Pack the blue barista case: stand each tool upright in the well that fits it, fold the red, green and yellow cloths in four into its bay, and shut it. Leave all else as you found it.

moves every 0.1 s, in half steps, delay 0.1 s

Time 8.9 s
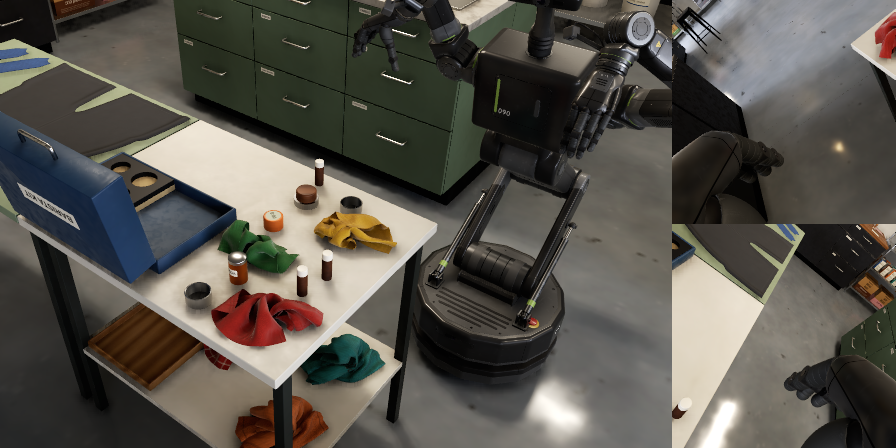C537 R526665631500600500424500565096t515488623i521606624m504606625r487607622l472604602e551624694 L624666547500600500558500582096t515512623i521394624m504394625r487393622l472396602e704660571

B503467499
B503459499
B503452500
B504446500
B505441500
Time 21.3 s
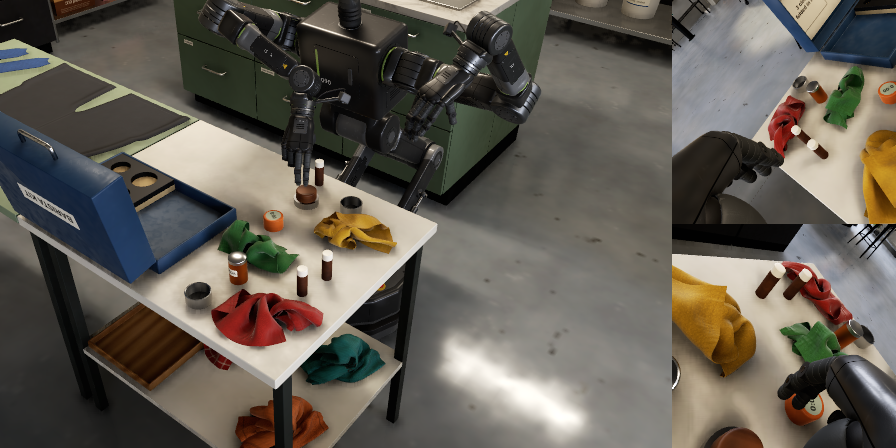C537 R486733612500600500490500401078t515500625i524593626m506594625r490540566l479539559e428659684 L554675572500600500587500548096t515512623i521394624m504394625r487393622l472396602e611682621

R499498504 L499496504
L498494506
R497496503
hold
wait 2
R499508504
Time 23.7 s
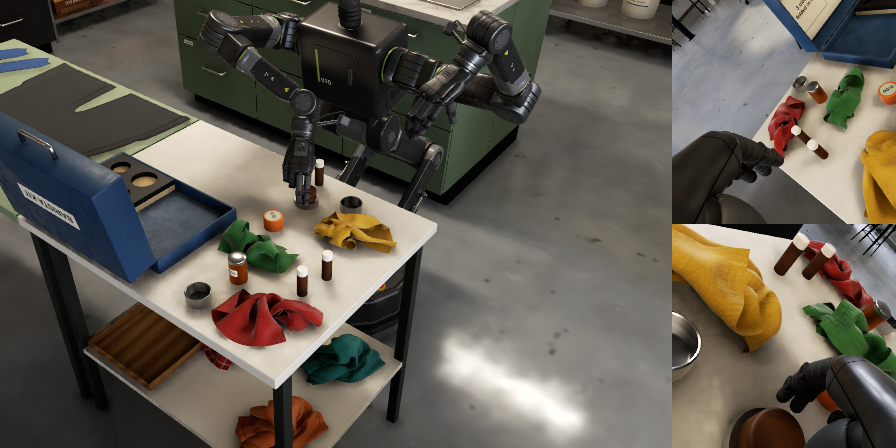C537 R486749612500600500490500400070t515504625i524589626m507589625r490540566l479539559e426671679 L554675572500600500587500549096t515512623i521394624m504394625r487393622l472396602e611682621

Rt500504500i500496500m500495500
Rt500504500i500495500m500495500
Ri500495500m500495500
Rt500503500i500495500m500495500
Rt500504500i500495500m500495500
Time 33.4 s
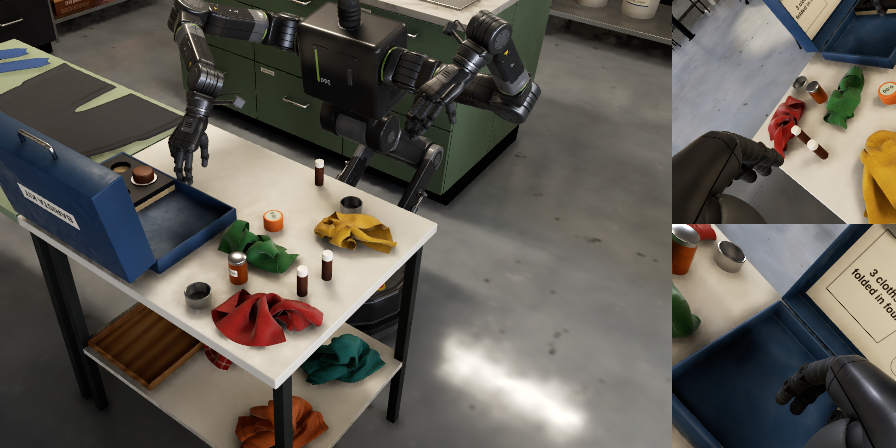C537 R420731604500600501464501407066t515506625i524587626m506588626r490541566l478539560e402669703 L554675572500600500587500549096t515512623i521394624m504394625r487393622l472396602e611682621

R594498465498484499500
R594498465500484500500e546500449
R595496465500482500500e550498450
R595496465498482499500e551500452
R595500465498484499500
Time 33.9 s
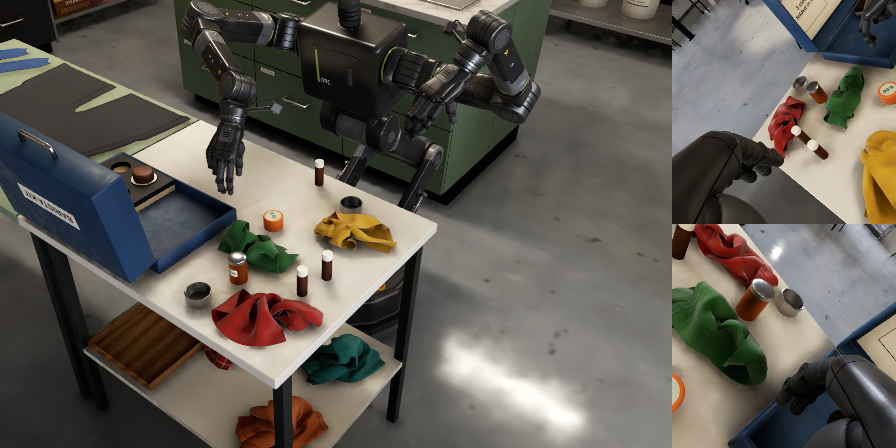C537 R445730594500600500478500402066t515506625i524587626m506588626r490541566l478539560e413669690 L554675572500600500587500549096t515512623i521394624m504394625r487393622l472396602e611682621

R589504467498488499500
R579514471500490500500
R558516479
R539516486e527530472
R520510495e510526486
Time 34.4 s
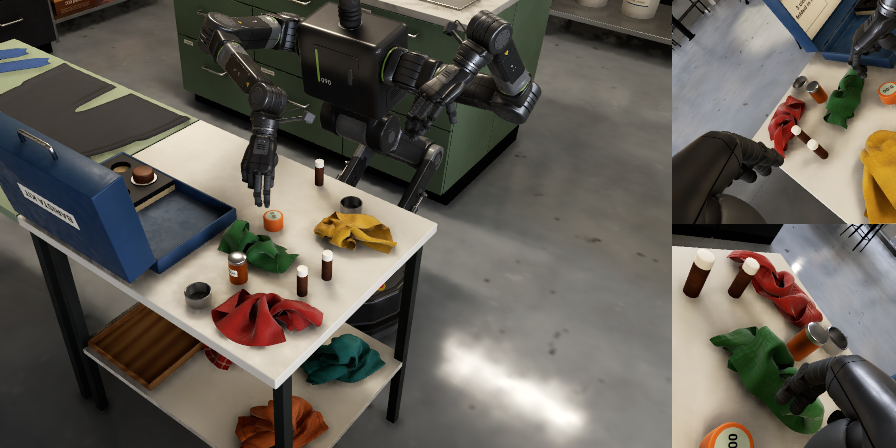C537 R465733587499600500487500401066t515506625i524587626m506588626r490541566l478539560e426672679 L555675572500600500587500549096t515512623i521394624m504394625r487393622l472396602e611682621

hold
hold
hold
hold
R499508502
R499520502e497526495
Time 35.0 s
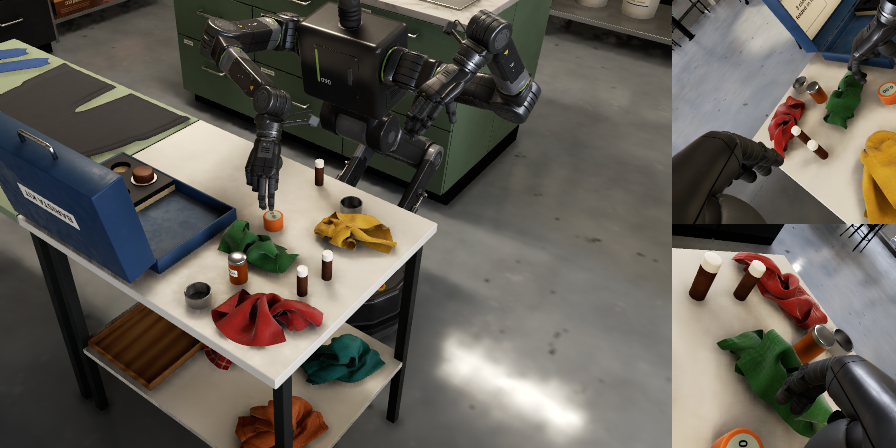C537 R466734586500600500487500401066t515506625i524587626m506588626r490541566l478539560e427675677 L554675572500600500587500549096t515512623i521394624m504394625r487393622l472396602e611682621

R501534502e493544494
R501544502e494552492
R501548502e496554493
R501548502e497554495
R501538502e499546496
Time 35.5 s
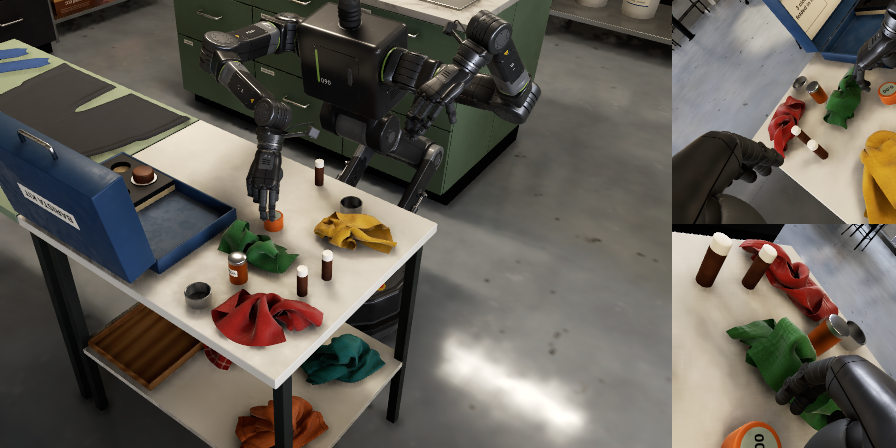C537 R466744586500600500487500401066t515506625i524587626m506588626r490541566l478539560e425685676 L554675572500600500587500549096t515512623i521394624m504394625r487393622l472396602e611682621

R499528504e501534498
R499516504
hold
hold
hold
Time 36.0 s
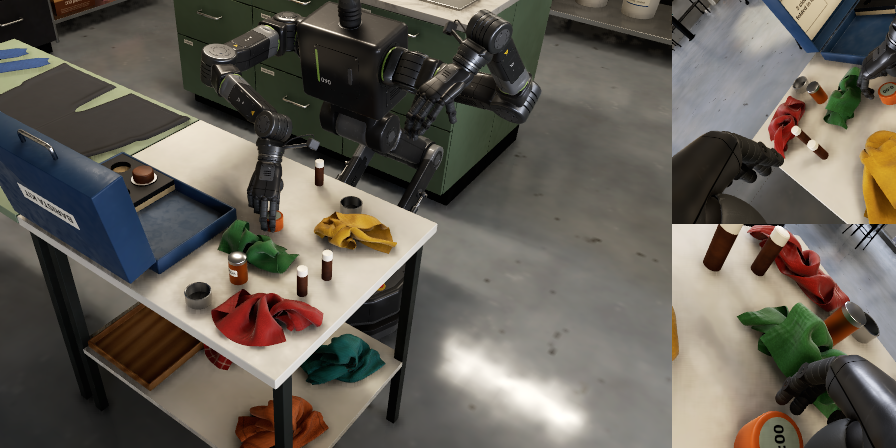C537 R467751586500600500487500401066t515506625i524587626m506588626r490541566l478539560e425692676 L554675572500600500587500549096t515512623i521394624m504394625r487393622l472396602e611682621

Rt500502500i500498500m500497500
Rt500504500i500495500m500495500
Rt500504500m500495500
Rt500504500i500495500m500495500
Rt500504500i500495500m500495500
Rt500504500i500495500m500495500
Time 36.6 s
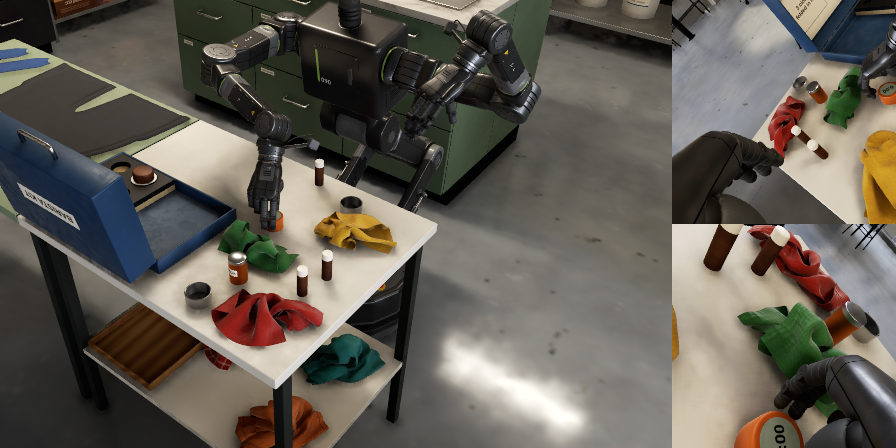C537 R467750586500600500487500401057t515510625i524582626m506582626r490541566l478539560e425692676 L554675572500600500587500549096t515512623i521394624m504394625r487393622l472396602e611682621

Rt500504500i500495500m500494500
Rt500504500i500495500m500494500
Rt500504500i500495500m500494500
Rt499500500i500499500m500499500
Rt500506499i499498499m500498498l501500499
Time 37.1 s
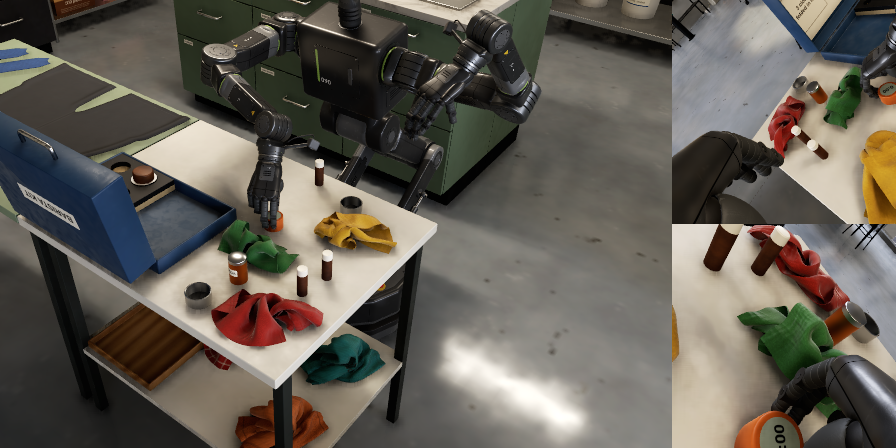C537 R467750586500600500487500401045t515514625i524575626m506574626r490541566l478539560e425692676 L554675572500600500587500549096t515512623i521394624m504394625r487393622l472396602e611682621

Rt501512498i499496499m500496498r500500497l501500497
Rt501516498i499493499m500493498
Rt501514498r500500497l501500497
Rt501515498i499491499m500492498r500500497l501500497
hold
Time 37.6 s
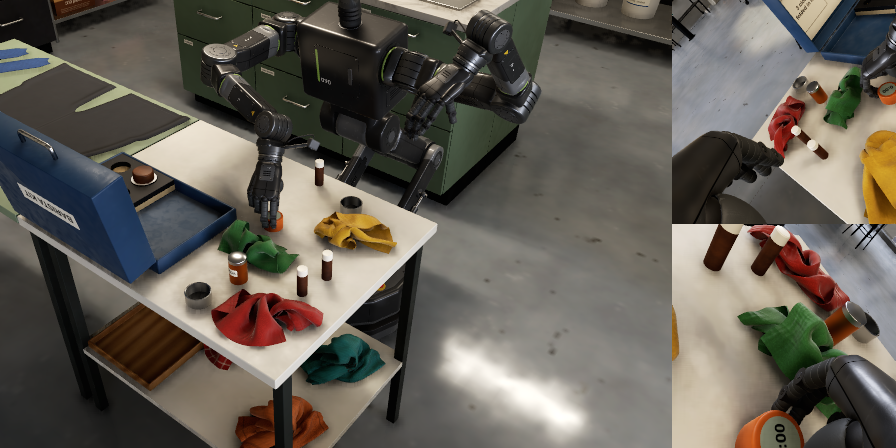C537 R467751586500600500487500401043t515516624i524575625m506574625r490540563l479539557e425692676 L554675572500600500587500549096t515512623i521394624m504394625r487393622l472396602e611682621

Rr500500497l500500498
hold
R499492502i499492499r500501497l500500498
R499482502
R499468502
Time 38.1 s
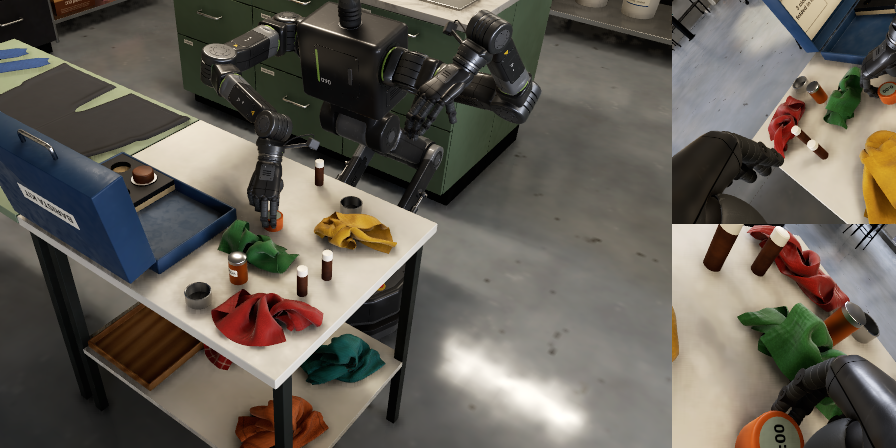C537 R467750586500600500487500401042t515516624i524574626m506573625r491541558l479539553e425692676 L554675572500600500587500549096t515512623i521394624m504394625r487393622l472396602e611682621

R499456504r499501499l500501499
R494448505
R487444509500504500500
R473448515500506500500r500501499l500501499
R460450522500510500500
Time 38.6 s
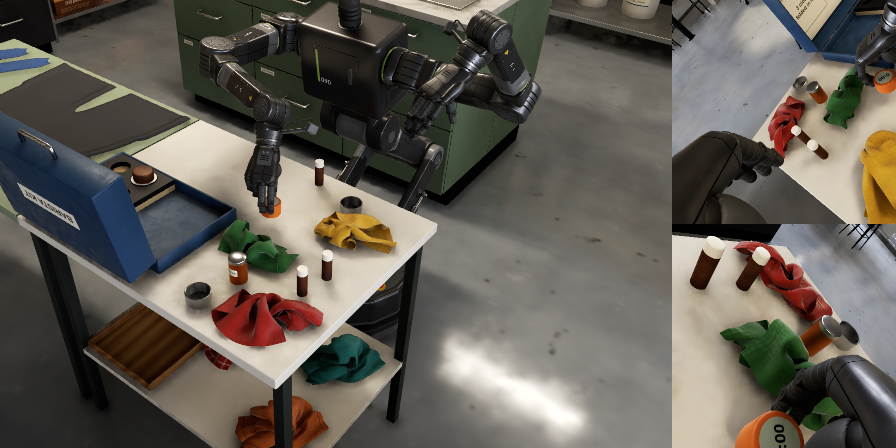C537 R465739587500600500485500401042t515516624i524574626m506573625r490542557l479540552e424687677 L554675572500600500587500549096t515512623i521394624m504394625r487393622l472396602e611682621

R445462530500512500500e467474526
R433478543500514500500e453480539
R423492551500514500500e445490546
R420498552501514498500e446496549
R420498552500514500500
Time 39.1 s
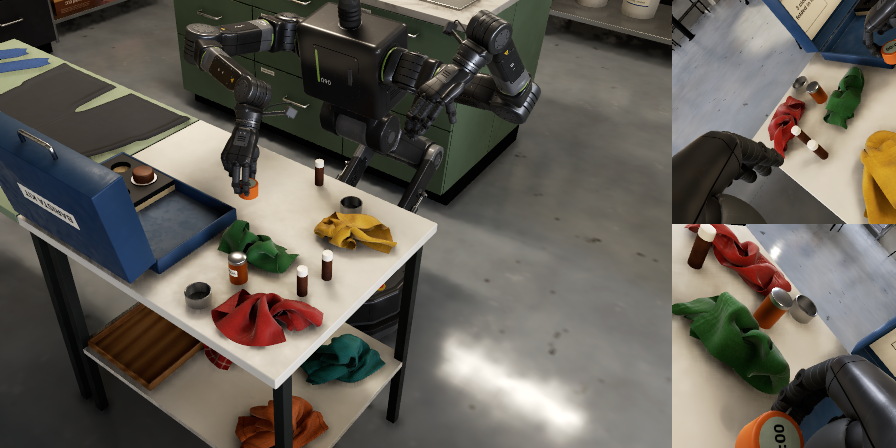C537 R449733596500600500474500403042t515516624i524574626m506573625r490543556l478541551e413682686 L554675572500600500587500549096t515512623i521394624m504394625r487393622l472396602e611682621

R420496554500514500500
R420498554500514500500
R420498552500516500500e459498555
R420498552502516501500e463498556
R420496552502514501500e467496555
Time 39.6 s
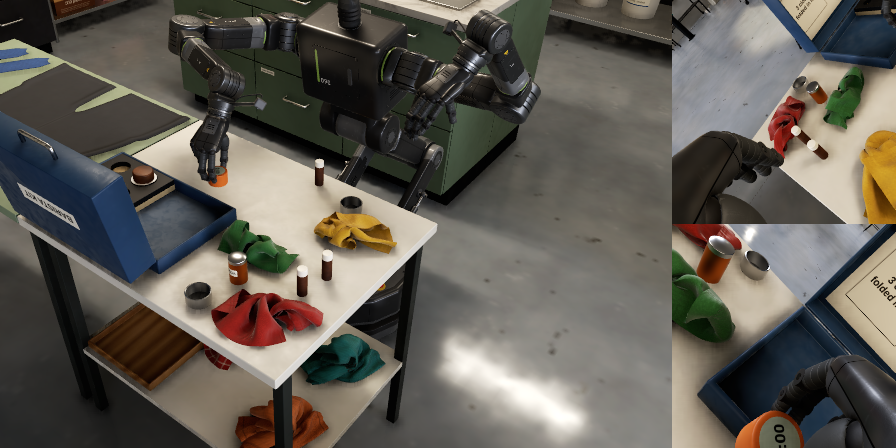C537 R428733608500600499461499408042t515516624i524574626m506573625r490543556l478541551e400682700 L554675572500600500587500549096t515512623i521394624m504394625r487393622l472396602e611682621

R420496552500514500500
R422496552500514500500
R420498554500516500500
R420498552500516500500
R420498552500514500500e481498557
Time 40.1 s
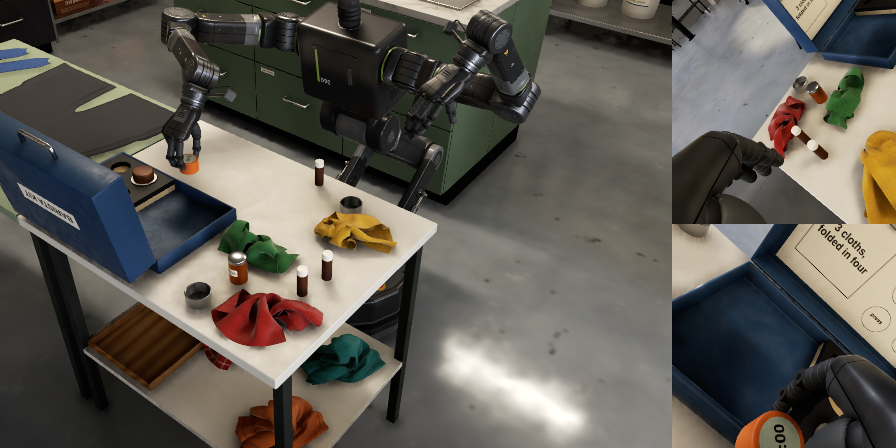C537 R408732621500600500450500414042t515516624i524574626m506573625r490543556l478541551e391683716 L554675572500600500587500549096t515512623i521394624m504394625r487393622l472396602e611682621

R420496552502514501500
R419496541500514500500
R414500525500512500500
R406500508500510500500
R406500502500510500500
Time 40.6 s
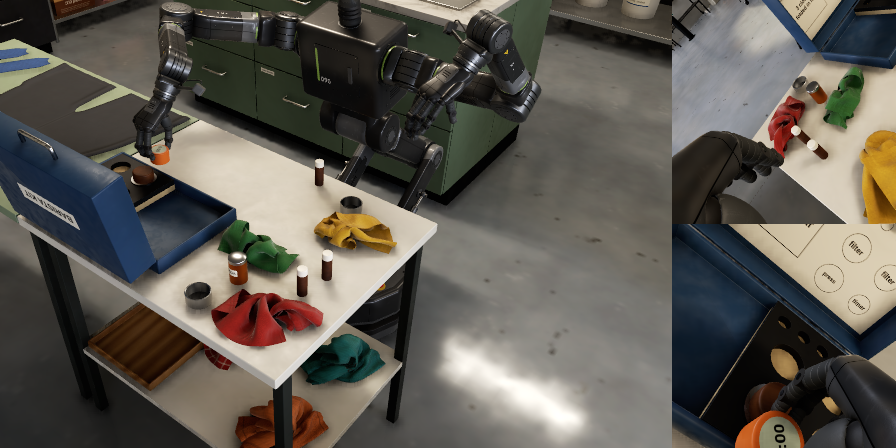C537 R386732631500600500440500420042t515516624i524574626m506573625r490543556l478541551e387684729 L554675572500600500587500549096t515512623i521394624m504394625r487393622l472396602e612682621

R410502501500510500500
R417506505499508502500
R433514510e498506499
R445526517e496510507
R460528517e496514513
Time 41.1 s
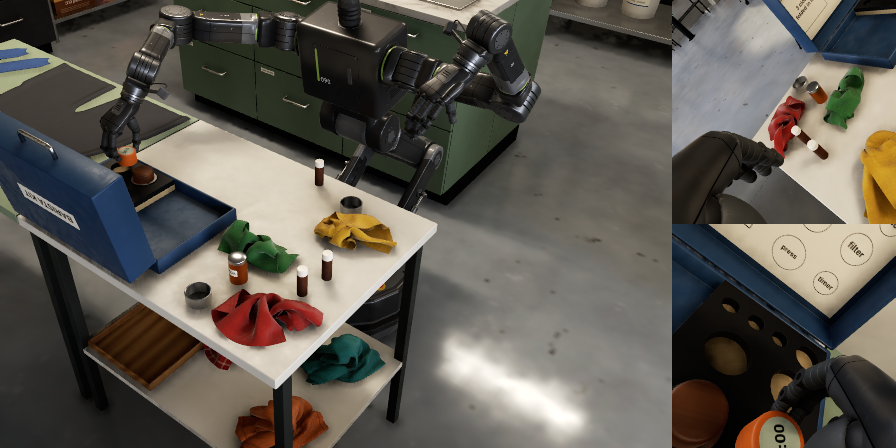C537 R366735631500600500435500424042t515516624i524574626m506573625r490543556l478541551e387686729 L554675572500600500587500549096t515512623i521394624m504394625r487393622l472396602e612682621

R470524516t500515498i500492498m500493499l500501500e497512510
R482514511
hold
hold
hold
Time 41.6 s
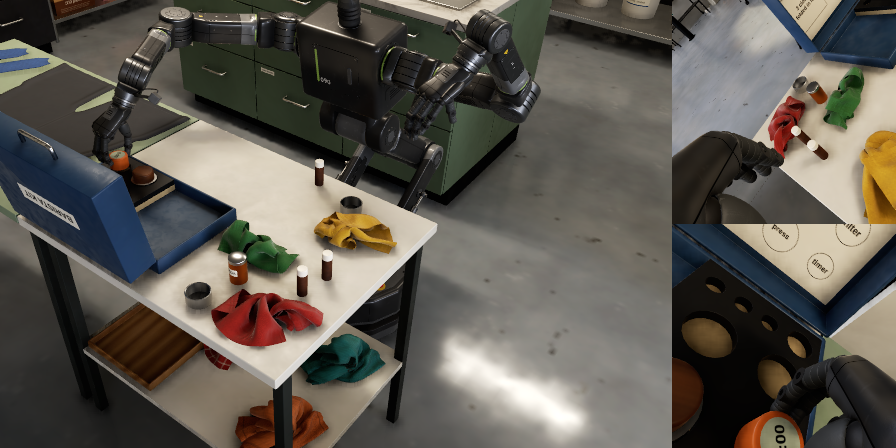C537 R360740634500600500435500424042t515516624i524574625m506573626r490543556l478542551e386689731 L554675572500600500587500549096t515512623i521394624m504394625r487393622l472396602e612682621

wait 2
R501498502
R503502503
R503506505
R501510504
R499510502
R499512502
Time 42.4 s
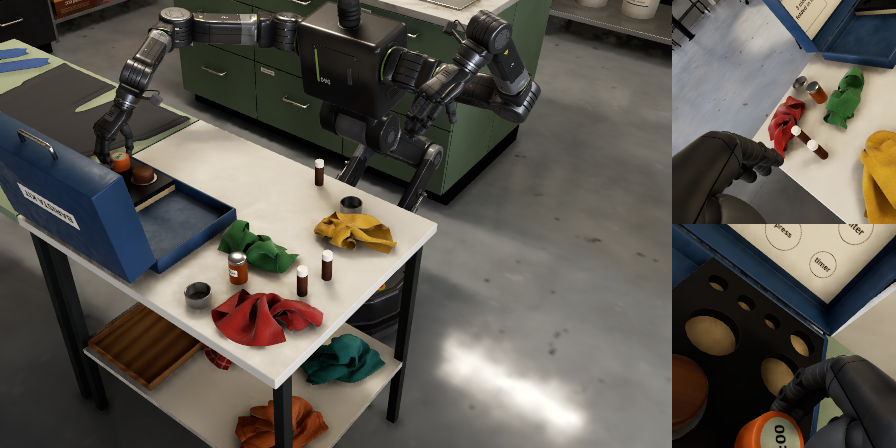C537 R361741634500600500435500424042t515516624i524574625m506573626r490543556l478542551e386689732 L554675572500600500587500549096t515512623i521394624m504394625r487393622l472396602e612682621

R499510502
R499510502
Rt502515498
hold
hold
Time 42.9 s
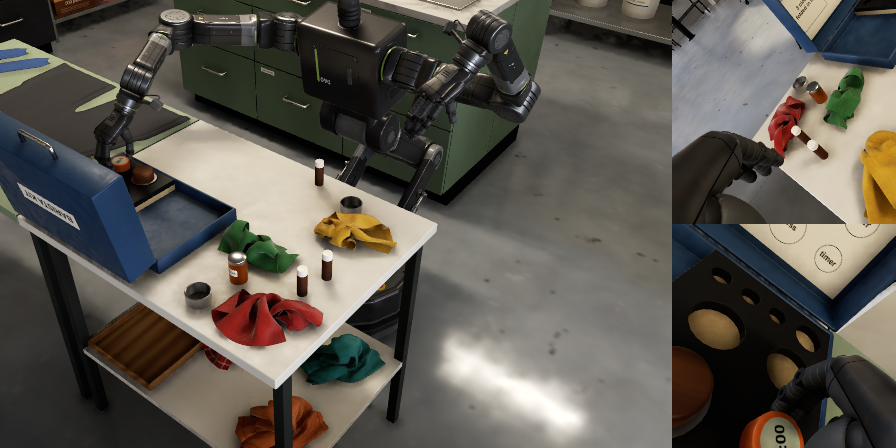C537 R360744634500600500435500424042t515516624i524574625m506573626r490543556l478542551e386691731 L554675572500600500587500549096t515512623i521394624m504394625r487393622l472396602e612682621

Rt501512498i499495499m500495498
Rt500504500i500498500m500498500
Rt500499500i500501500m500501500
Rt500499500i500501500m500501500
Rt500498500i500502500m500502500
